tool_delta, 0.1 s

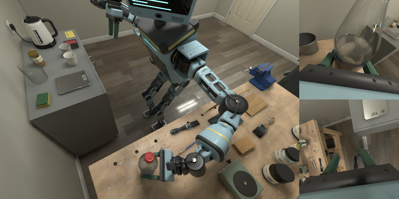R -170 400 723, -12 94 -33, -52 22 83, 62. L 24 637 119, -91 42 5, 6 0 100, 72. Camera 755, 6 80 59, 100 -7 0

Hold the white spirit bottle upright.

R500500500 L503500499500501501497
